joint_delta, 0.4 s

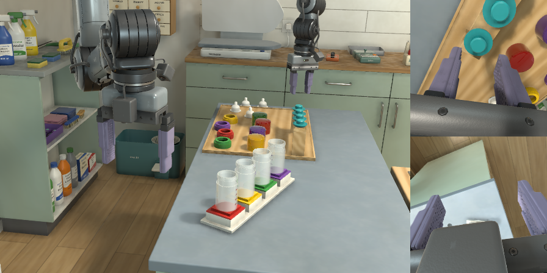R joints 1 1 30 114 0 -116 40, 369 -436 282, 0 0 -100, -94 -35 0, 94. L joints 61 98 -120 111 -33 -14 -125, 160 532 174, -1 0 -100, -63 -78 0, 42. Torso joints 719. Base. Camera 931 -965 605, -58 74 -35, 78 63 2

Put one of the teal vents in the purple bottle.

L487471485476530503505500 B500500500
